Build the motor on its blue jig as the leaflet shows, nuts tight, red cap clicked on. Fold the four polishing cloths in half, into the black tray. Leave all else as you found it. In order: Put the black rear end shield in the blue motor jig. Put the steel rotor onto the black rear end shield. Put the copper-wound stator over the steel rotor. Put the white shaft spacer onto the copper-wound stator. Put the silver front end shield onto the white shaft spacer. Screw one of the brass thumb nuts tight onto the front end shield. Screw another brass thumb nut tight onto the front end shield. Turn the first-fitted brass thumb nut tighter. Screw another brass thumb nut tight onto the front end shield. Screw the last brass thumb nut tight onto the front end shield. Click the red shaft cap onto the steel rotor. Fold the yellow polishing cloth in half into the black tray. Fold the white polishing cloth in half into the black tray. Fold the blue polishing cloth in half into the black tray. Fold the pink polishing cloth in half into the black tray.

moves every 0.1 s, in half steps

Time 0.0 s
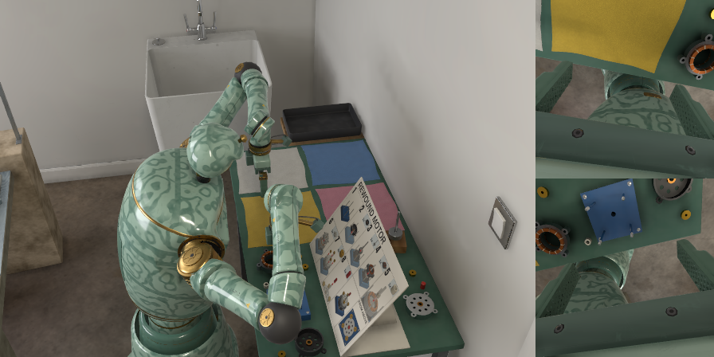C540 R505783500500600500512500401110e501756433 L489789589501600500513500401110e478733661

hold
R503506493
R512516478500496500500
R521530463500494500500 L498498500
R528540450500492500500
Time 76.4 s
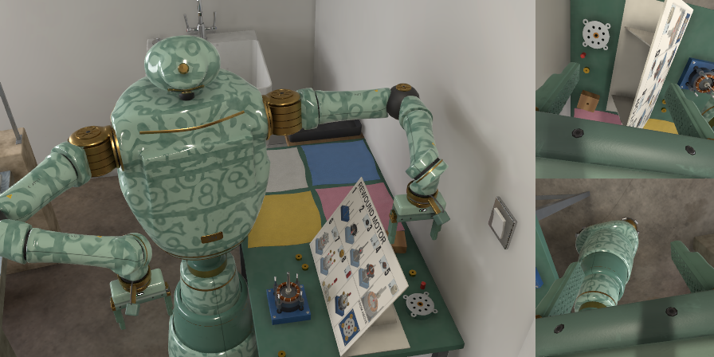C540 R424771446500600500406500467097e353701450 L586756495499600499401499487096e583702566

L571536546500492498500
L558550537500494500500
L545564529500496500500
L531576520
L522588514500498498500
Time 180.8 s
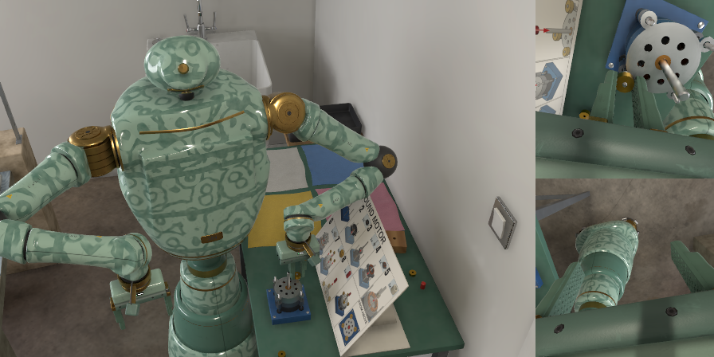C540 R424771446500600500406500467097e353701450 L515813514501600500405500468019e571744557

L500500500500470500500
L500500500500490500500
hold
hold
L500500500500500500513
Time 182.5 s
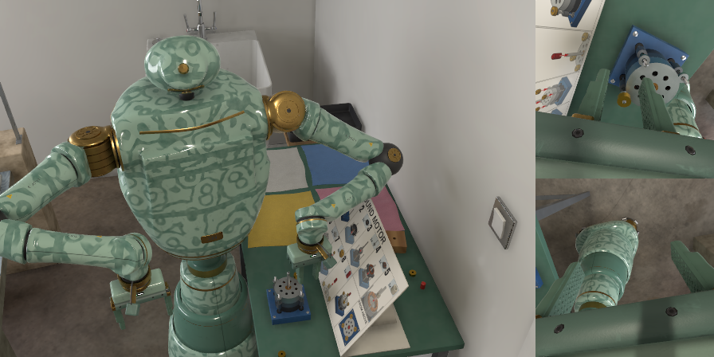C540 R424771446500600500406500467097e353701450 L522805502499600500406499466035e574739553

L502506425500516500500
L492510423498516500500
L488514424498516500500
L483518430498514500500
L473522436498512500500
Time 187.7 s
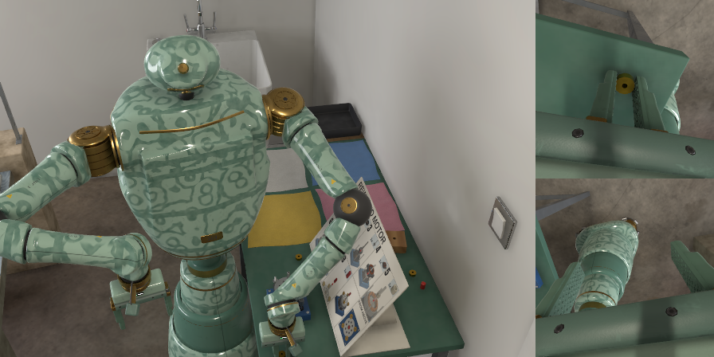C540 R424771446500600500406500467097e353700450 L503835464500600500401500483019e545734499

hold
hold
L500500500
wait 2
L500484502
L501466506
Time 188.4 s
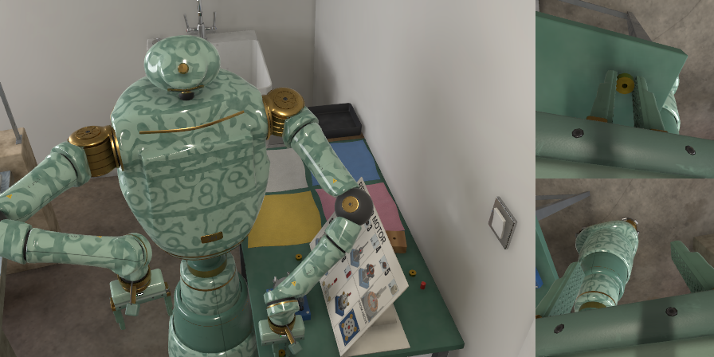C540 R424771446500600500406500467097e353700450 L503833464500600499401500483019e546733499

L502450511
L499438514502500500500
L500436520
L499440528
L499442536e524454504
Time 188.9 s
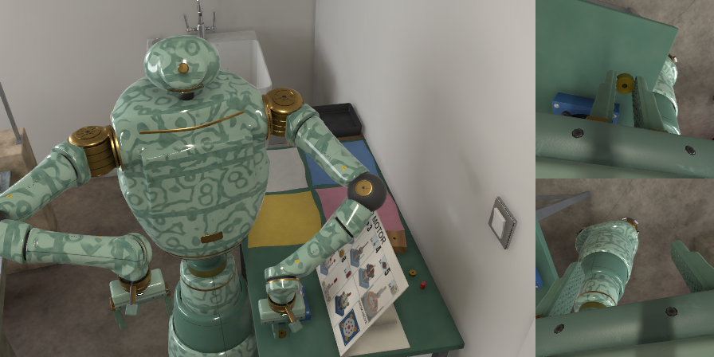C540 R424771446500600500406500467097e353700450 L503817469500600499401500483019e553723500

L499444540
L498448544
L499456549
L498468557
L497480562
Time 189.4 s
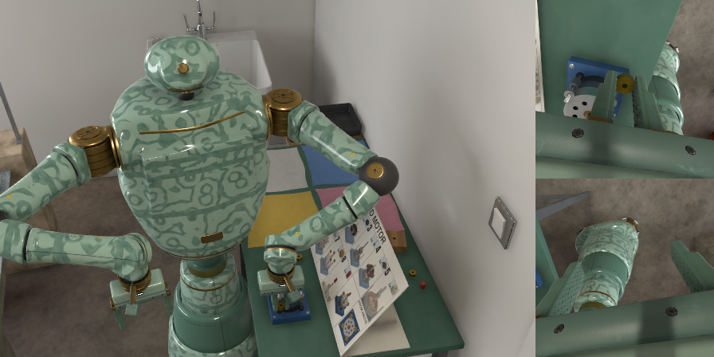C540 R424771446500600500406500467097e353701450 L502806483500600499401500483019e560714504

L496490566
L496496564
L496502552
L500506535
L499504518
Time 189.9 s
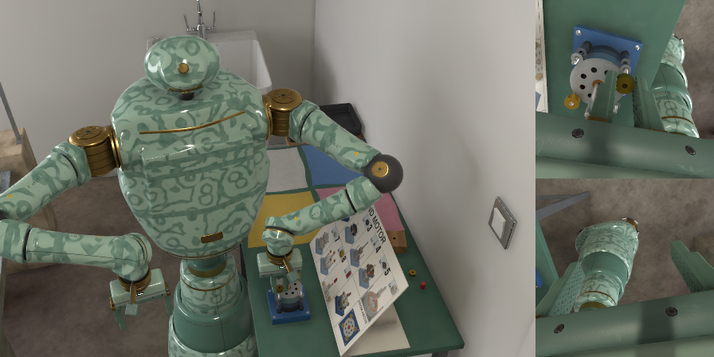C540 R424771446500600500406500467097e353701450 L502806496500600500401500483019e563715508

hold
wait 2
L500500500
L500502500
L500504500
L500504500
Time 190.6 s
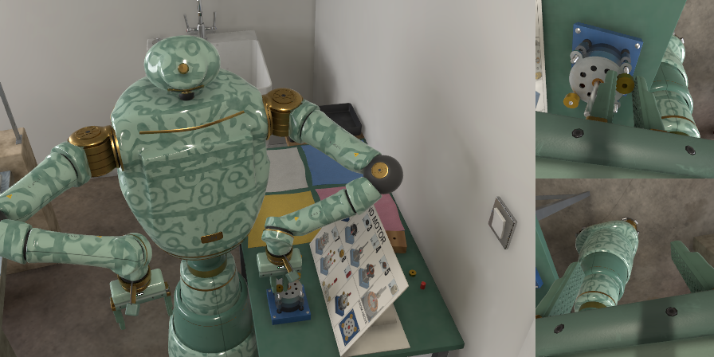C540 R424771446500600500406500467097e353700450 L501806496500600500401500483019e563716508

L498504500
L498506500
L498506500
L500504500
L500504500
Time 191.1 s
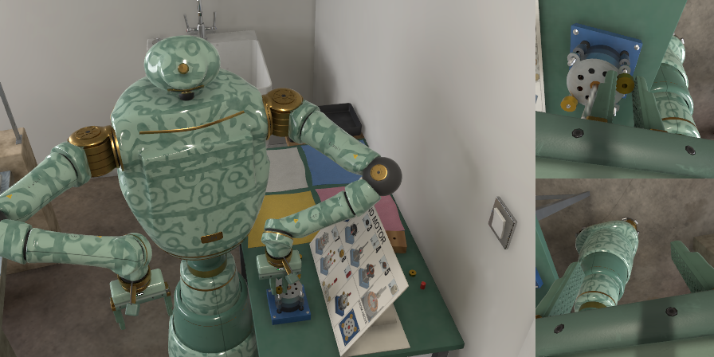C540 R424771446500600500406500467097e353700450 L501808496500600500401500483019e562717507

L500506500
L500506502
L500506502
L500506500
L500506500
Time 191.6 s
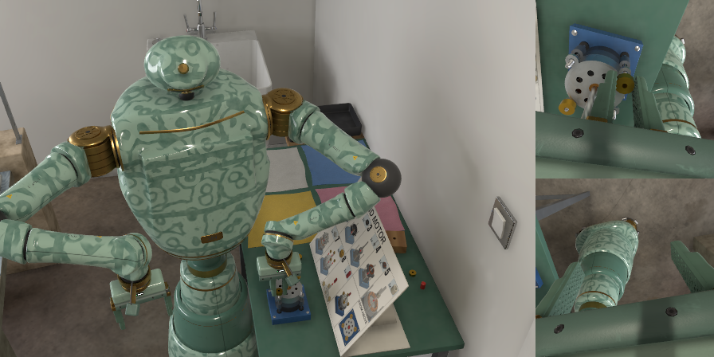C540 R424771446500600500406500467097e353700450 L501810496500600500401500483019e562718507

L500504500
L500504500
L500506500
L500506502
L500506502
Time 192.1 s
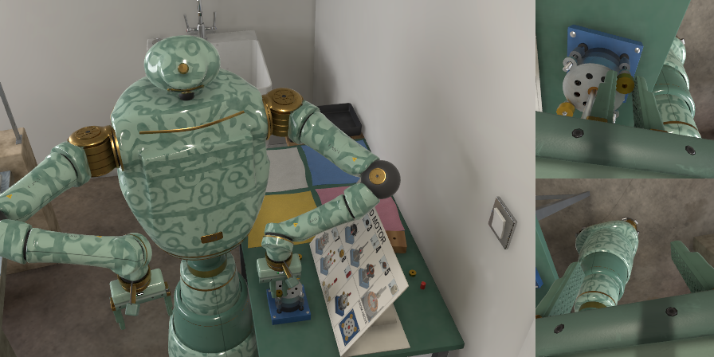C540 R424771446500600500406500467097e353700450 L501811496500600500401500483019e562719507

L500506500
L500506500
L500504500
L500504500
L500504500
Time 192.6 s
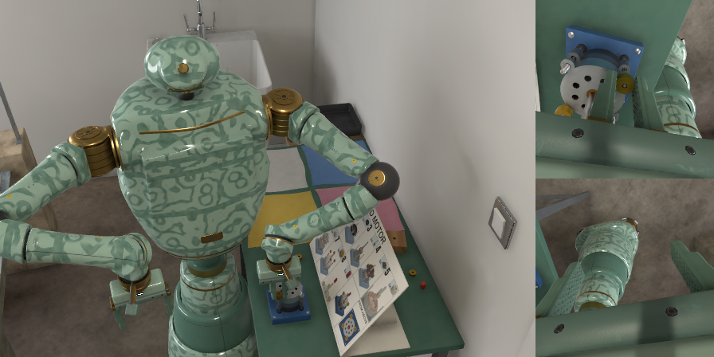C540 R424771446500600500406500467097e353700450 L501813496500600500401500483019e562720507

L500500500
hold
hold
hold
hold
hold
L500500500500500500506
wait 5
L500500500500504500500
L500500500500514500500
L500500500500526500500
L500500500500530500500
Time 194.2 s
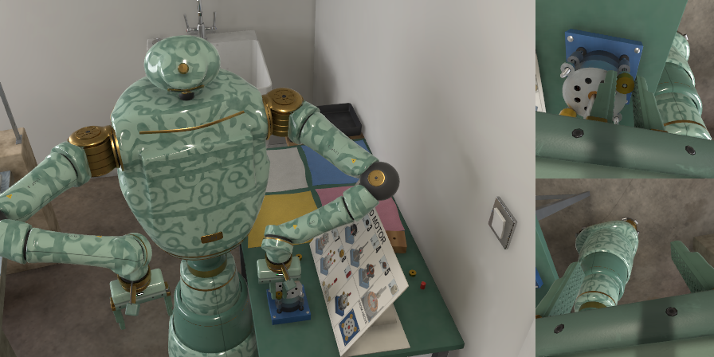C540 R424771446500600500406500467097e353700450 L501813496500600500400500493019e561720507

L500500500500532500500
L500500500500532500500
L500500500500532500500
L500500500500530502500
L500500500500530502500
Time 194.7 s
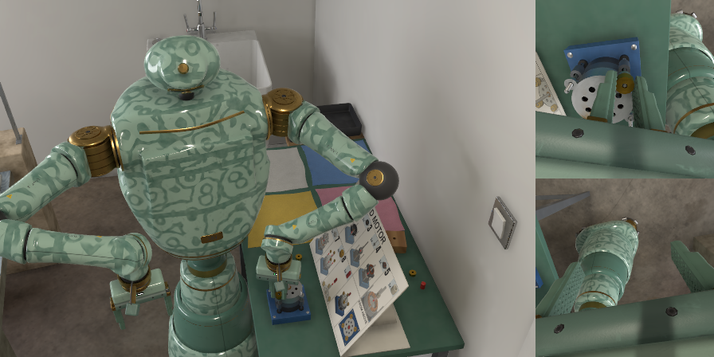C540 R424771446500600500406500467097e353700450 L501813496500600500402500522019e561719506

L500500500500530500500
L500500500500530500500
L500500500500532500500
L502500500498532500500
L502500500498530500500
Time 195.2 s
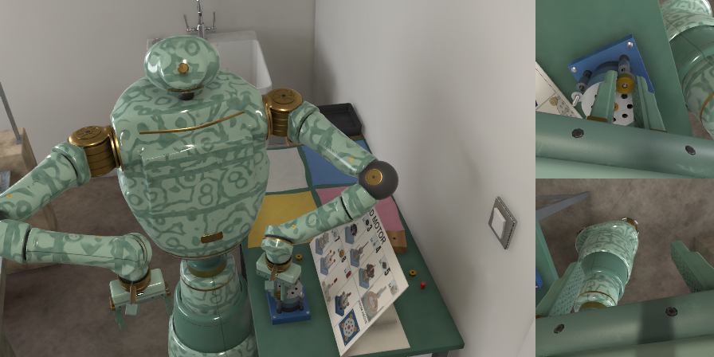C540 R424771446500600500406500467097e353700450 L501813496500600500413500549019e560717505

L500500500500530500500
L500500500500530500500
L500500500500530500500
L500500500500532500500
L500500500500528500500
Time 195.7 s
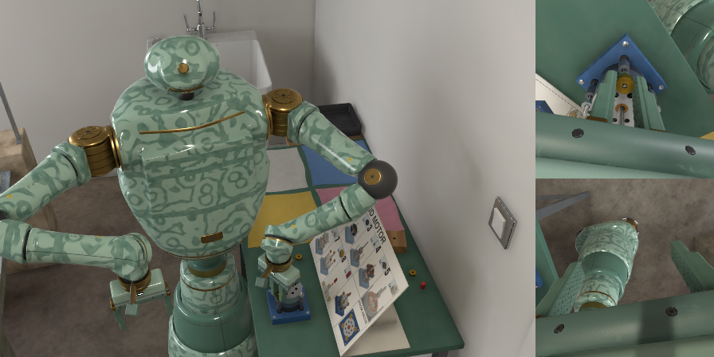C540 R424771446500600500406500467097e353700450 L501813496500600500431500572019e559716504

hold
L500500500500504500500
hold
hold
L500500500500510502500
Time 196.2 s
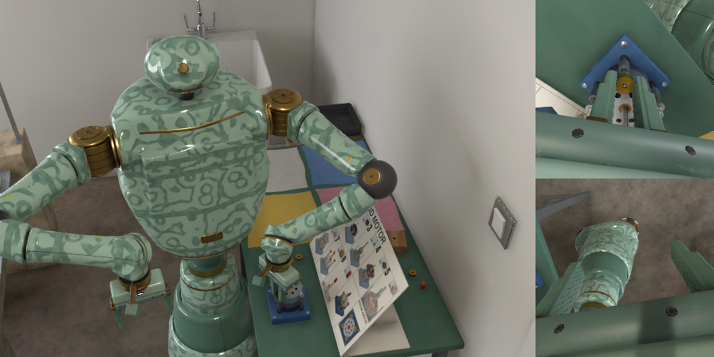C540 R424771446500600500406500467097e353700450 L501813496500600500436500577019e559716503

L500500500500538502500
L500500500500564500500
L500500500498574500500
L500500500498576502500
L500500500500576500500
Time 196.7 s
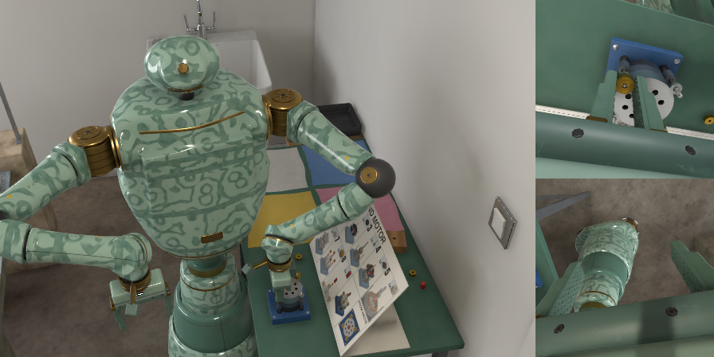C540 R424771446500600500406500467097e353700450 L501813496500600500492500600019e557713501

L500500502500578500500
L500500502498578500500
L500500502498576502500
L500500500500576502500
L500500500500576500500
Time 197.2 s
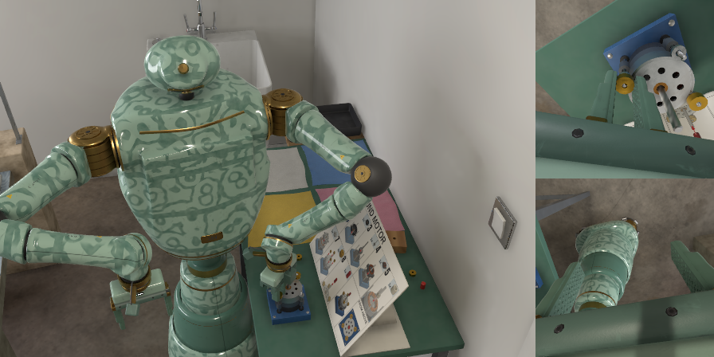C540 R424771446500600500406500467097e353700450 L501813496500600500559500580019e554709498

L500500500500578500500
L500500500500578500500
L500500500498576502500
L500500500498576502500
L500500500500576500500
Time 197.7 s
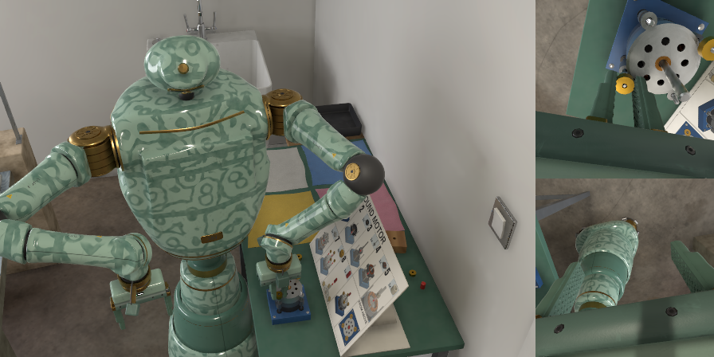C540 R424771446500600500406500467097e353700450 L501813496500600500598500521019e549704494

L500500500500576500500
L500500502498578502500
L502500502498578502500
L502500502500576502500
L502500500500576500500
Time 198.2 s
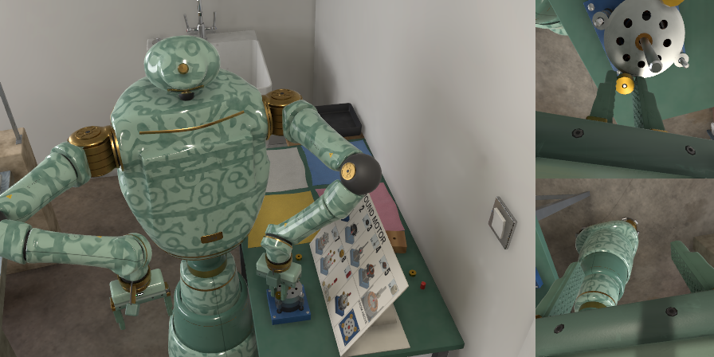C540 R424771446500600500406500467097e353701450 L501813496500600500588500452019e547702493

L502500500500576500500
L502500500500576500500
L502500500500578500500
L500500500500578502500
L500500500500576502500
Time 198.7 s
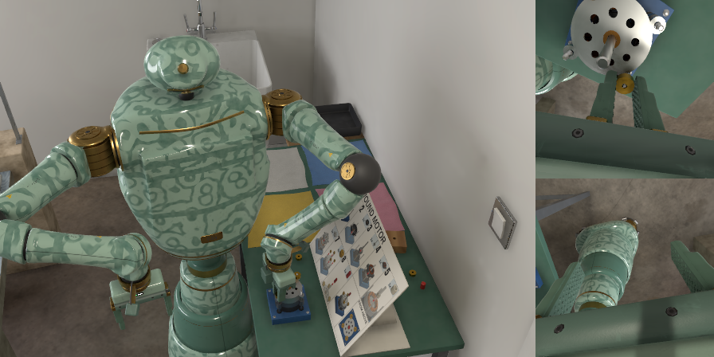C540 R424771446500600500406500467097e353700450 L501813496500600500534500406019e547702492

L500500500500554500500
L500500500500524500500
hold
hold
L500500500500500500512
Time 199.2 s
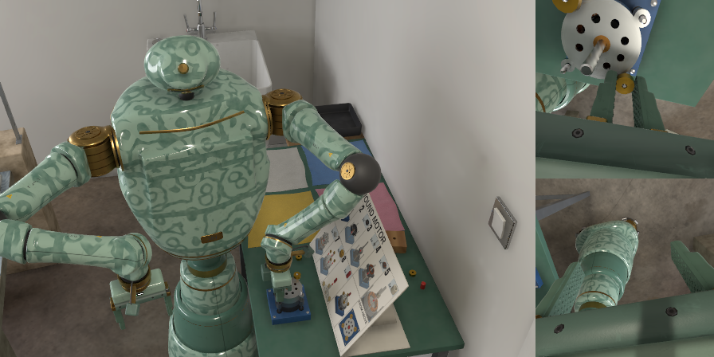C540 R424771446500600500406500467097e353700450 L501813496500600500517500402019e547702492

hold
hold
hold
hold
L500498502500486500500
L500498502500440500500
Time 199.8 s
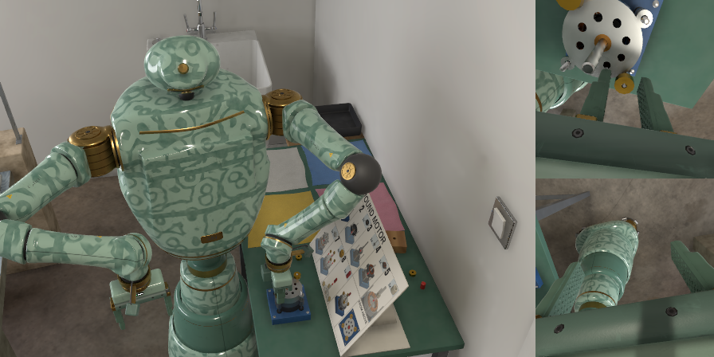C540 R424771446500600500406500467097e353700450 L501813495500600500527500404031e547703493

L500500502500398498500
L500500502500382498500
L500500500500382500500
L500500500500382500500
L500500500500380498500
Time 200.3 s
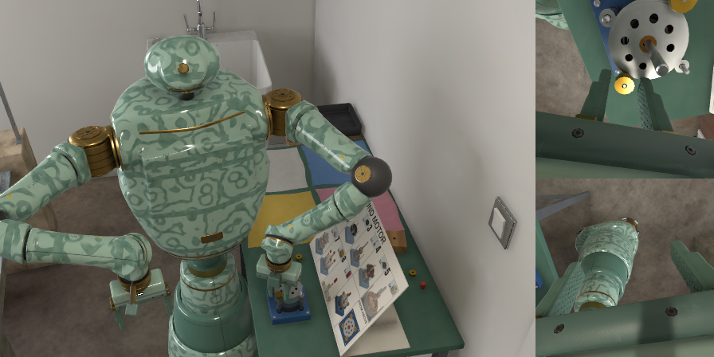C540 R424771446500600500406500467097e353701450 L501813496500600500598500479031e554709498

L498498500500380498500
L498498500500378498500
L500500500500380500500
L500500500500380500500
L500500502502380498500
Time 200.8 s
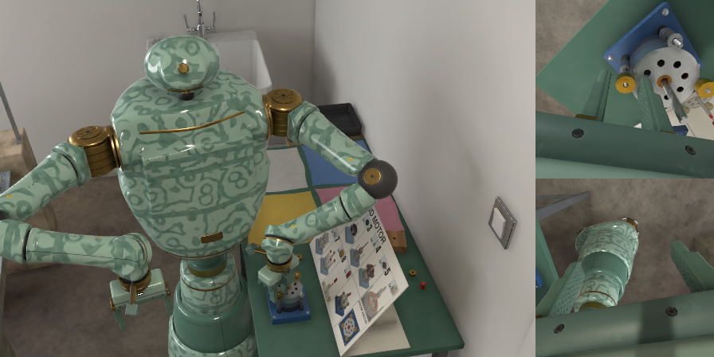C540 R424771446500600500406500467097e353701450 L501813496500600500561500579031e559716504

L500500502502380498500
L500500500500380498500
L498500500500394500500
L498500500500440500500
hold
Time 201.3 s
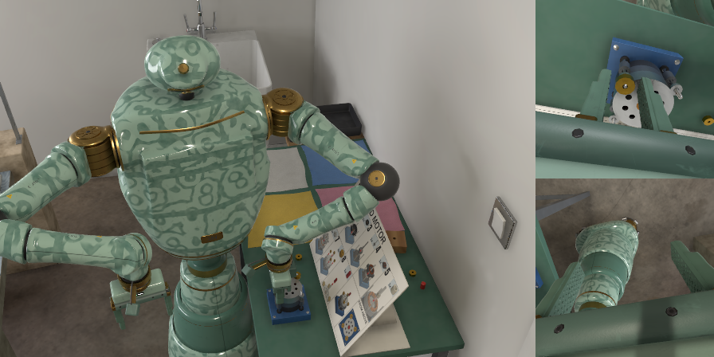C540 R424771446500600500406500467097e353701450 L501813496500600500483500599031e561721507

L500498502500498500500
hold
hold
L500500500500500500497
hold
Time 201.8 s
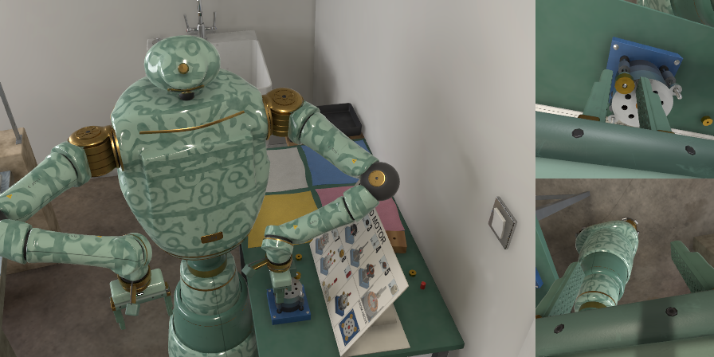C540 R424771446500600500406500467097e353700450 L501813496500600500482500598028e562721508

L500500500500500500497
hold
L500498502500500500497
hold
L500500500500500500497
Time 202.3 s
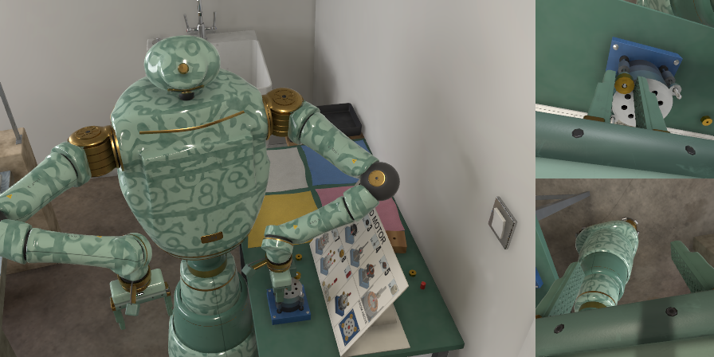C540 R424771446500600500406500467097e353700450 L501813496500600500482500598019e562721508

L500500500
L500500500500500500497
hold
L500500500500500500497
L500500500500500500497
L500500500500500500497
L500500500500500500497
L500500500500500500497
L500500500500500500497
L500500500500500500497
L500500500500500500497
L500500500500500500497
L500500500500510500497
L500500500500540500497
L500500500498568500497
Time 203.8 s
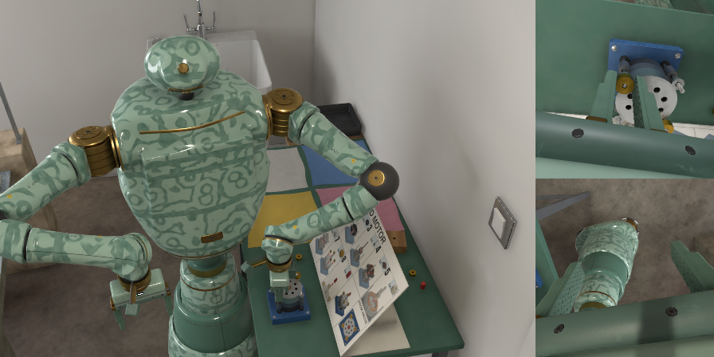C540 R424771446500600500406500467097e353700450 L501813496500600500502500600019e561720507

L500500500498578500497
L500500500500580500500
L500500500500580502500
L500500500498580502500
L502500500498580502500
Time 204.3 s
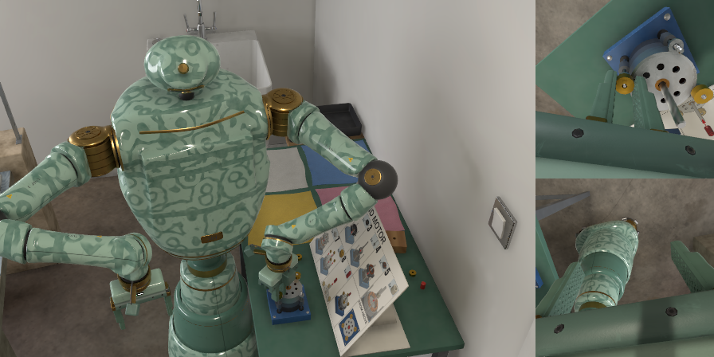C540 R424771446500600500406500467097e353700450 L501813496500600500569500572019e559717504

L502500500500582500500
L502500500500580500500
L500498502498580500500
L500498502498580502500
L500498502500580502500
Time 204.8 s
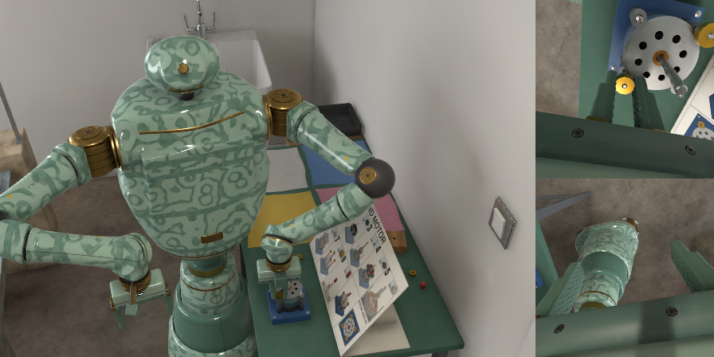C540 R424771446500600500406500467097e353701450 L501813496500600500600500505019e557713501

L500498502500580500500
L500498502500580500500
L500498502500578500500
L500498502500580502500
L500498502500580502497
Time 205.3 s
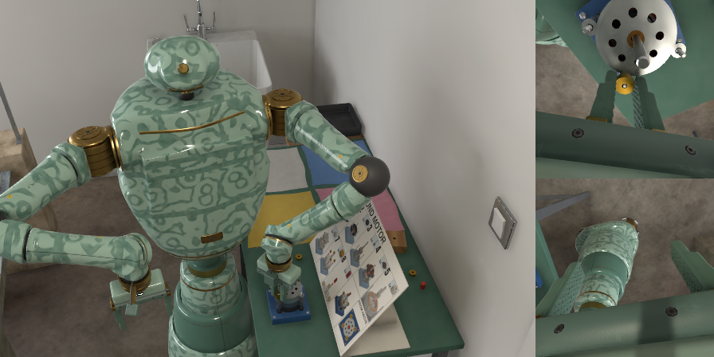C540 R424771446500600500406500467097e353700450 L501813496500600500577500436019e553708497

L500498502500580500500
L500498502500578500500
L500498502500580502500
L500498502500570502500
L500498502500540500500
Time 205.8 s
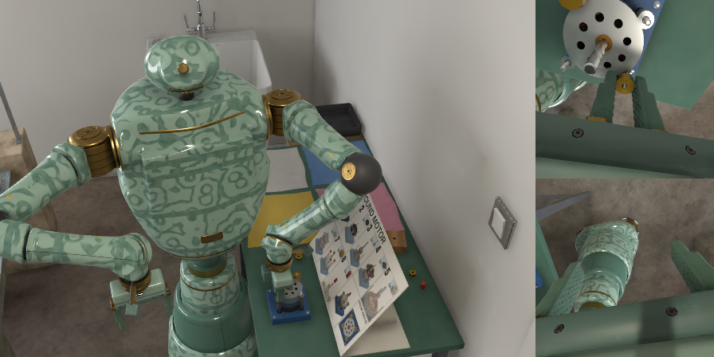C540 R424771446500600500406500467097e353700450 L501813496500600500519500402019e547703493

L500498502500512500500
hold
hold
L500500502500500500511
hold
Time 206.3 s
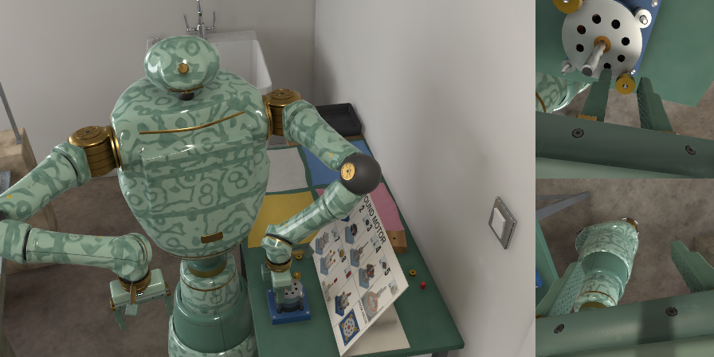C540 R424771446500600500406500467097e353700450 L501813496500600500517500401030e547702492

hold
hold
hold
L500498500500486500500
L500498500500440500500
L500500500500398498500
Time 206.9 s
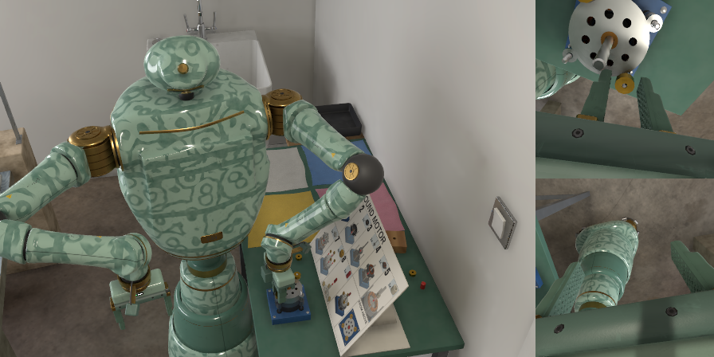C540 R424771446500600500406500467097e353700450 L501813496500600500545500411030e548704494

L500500500500382498500
L500500500500380498500
L500500502500380500500
L500500502500380500500
L500498500500380498500
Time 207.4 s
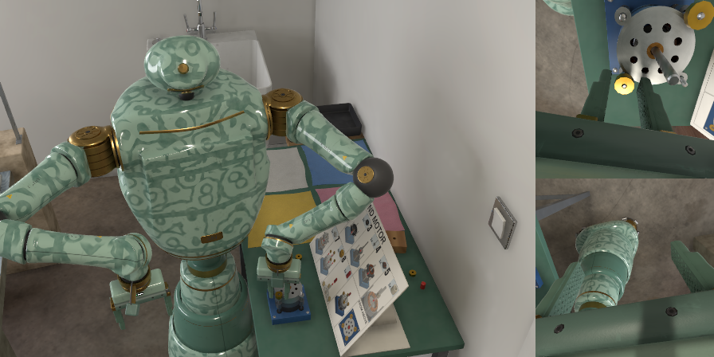C540 R424771446500600500406500467097e353701450 L501813496500600500600500501030e556711500

L500498500500380498500
L498500500500380498500
L498500500500380498500
L500500500500378498500
L500500502500380500500
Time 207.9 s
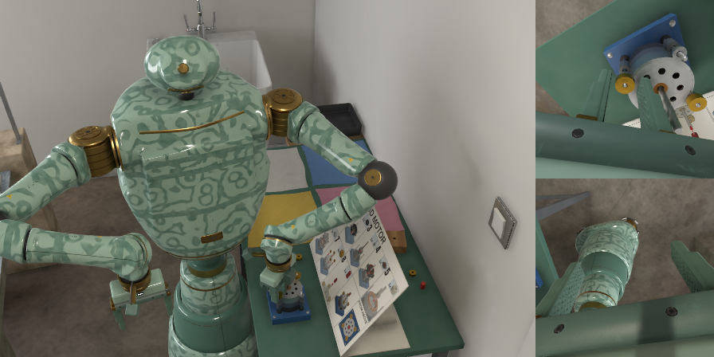C540 R424771446500600500406500467097e353701450 L501813496501600500542500591030e559717504

L500500502500380500500
L500500502502394500500
L500498500502438500500
hold
L498500500
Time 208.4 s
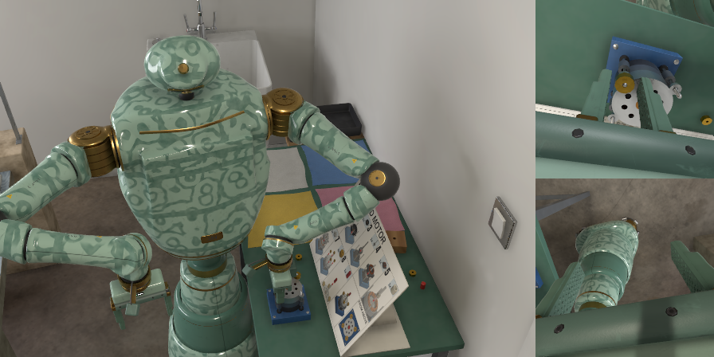C540 R424771446500600500406500467097e353700450 L501813496500600501482499598030e562721508

hold
hold
L500498500500500500497
L500498500500500500497
hold
L500500502498500500497
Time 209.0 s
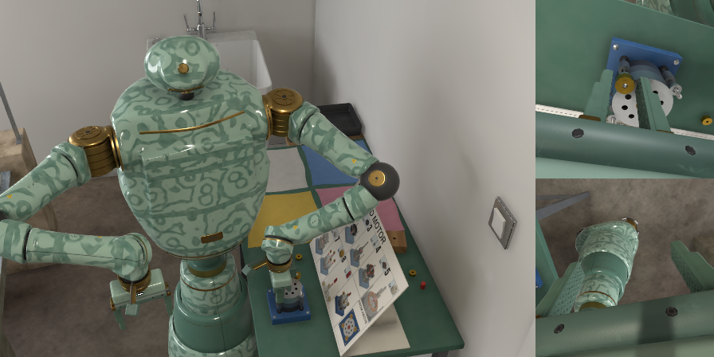C540 R424771446500600500406500467097e353700450 L501813496500600501483499598027e562721508

hold
L500500502500500500497
hold
L500500500500500500497
hold
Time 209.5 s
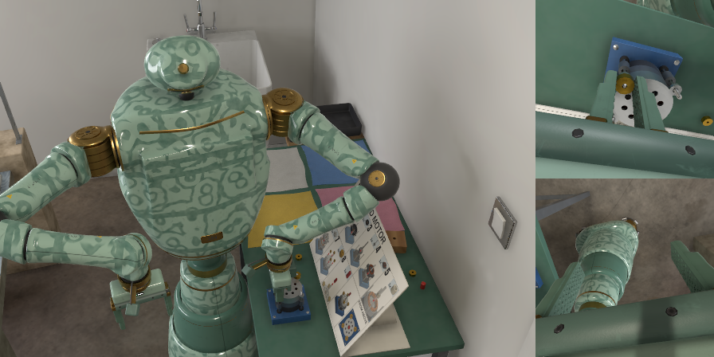C540 R424771446500600500406500467097e353700450 L501813496500600500483500598019e562721508

L500498500500500500497
hold
L500498500500500500497
L500498500500500500497
L500498500500500500497
L500498500500500500497
L500498500500500500497
L500498500500500500497
L500498500500500500497
L500498500500500500497
L500498500500510500497
L500498500500540500497
L500500500500566500497
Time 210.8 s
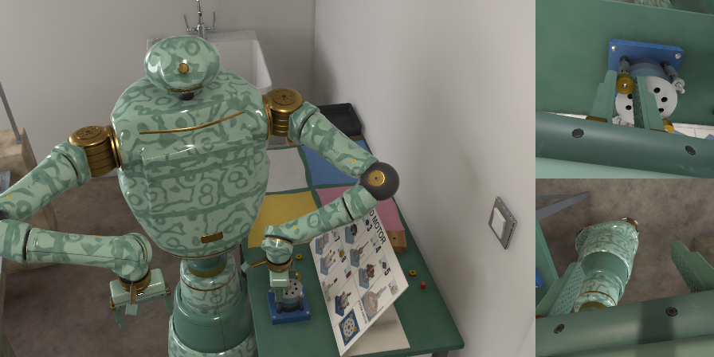C540 R424771446500600500406500467097e353700450 L501813496500600500502500600019e561720507

L500500500500578500497
L500500500500580500500
L500500502498580502500
L500500502498580502500
L500498500500580500500
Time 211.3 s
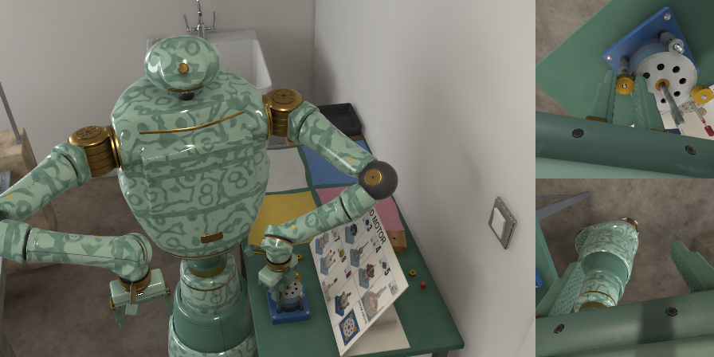C540 R424771446500600500406500467097e353701450 L501813496500600500569500572019e560717504

L500498500500580500500
L500498500500580500500
L500498500498580502500
L500498500498580502500
L500500502500580502500
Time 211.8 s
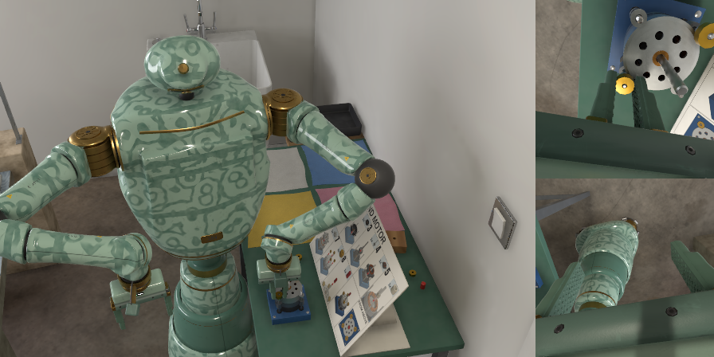C540 R424771446500600500406500467097e353700450 L501813496500600500600500506019e557713501

L500500502500580500500
L500500502500580500500
L500500502500580502500
L500500502500580502500
L502500502500580502500
